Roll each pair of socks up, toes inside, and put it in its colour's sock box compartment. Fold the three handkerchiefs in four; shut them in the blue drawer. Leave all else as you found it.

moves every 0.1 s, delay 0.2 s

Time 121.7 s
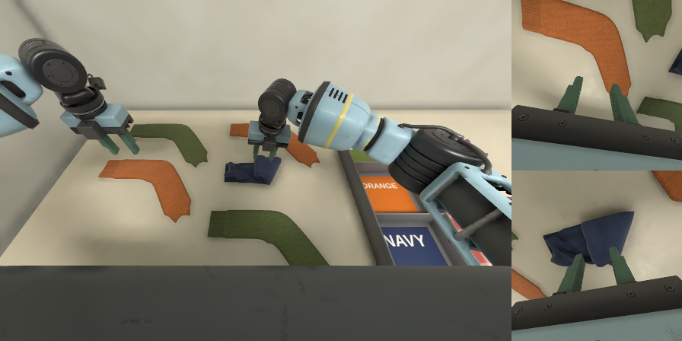C554 R508615346484598507598516494040e579565297 L415594332500600500600500498043e369542270 E500554

R516499500497505510500
R513499500498503507503
R506500500499502503500
R502500500
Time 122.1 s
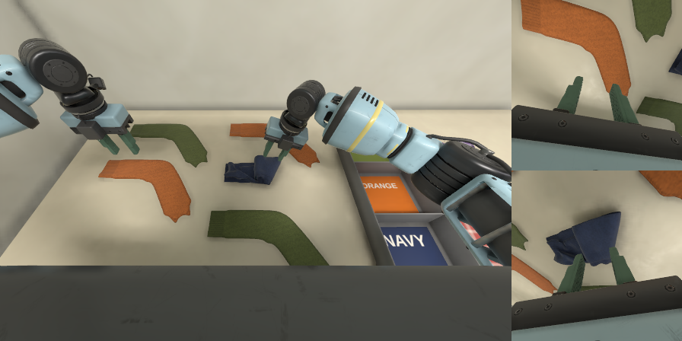C554 R515614346470595505594530487040e589569293 L415594332500600500600500498043e368542270 E500554

R500500500500500500500
hold
hold
hold
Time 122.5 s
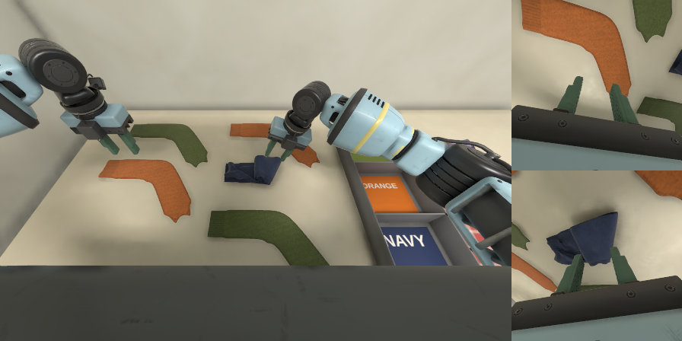C554 R516614346469595505594531486043e590569292 L415594332500600500600500499043e368542270 E500554

R499504500500502501500
R499509500500505502500
R499515500501508504500
R499517499501510505500
R499519499501511505500e508511491
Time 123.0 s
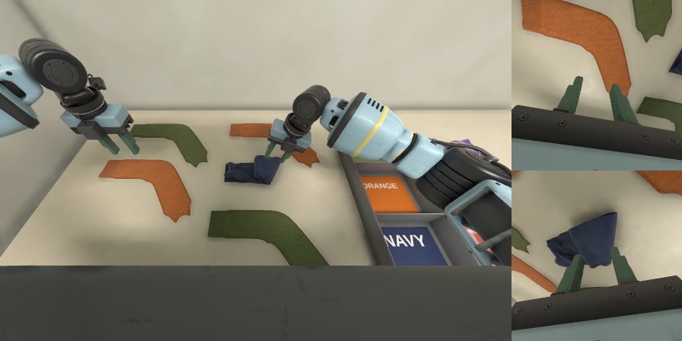C554 R516618346467594507592534480043e591571291 L415594332500600500600500498043e369542270 E500554

R498518500501510505500
R499516500501509504500
R499512499501507503500
R499505500
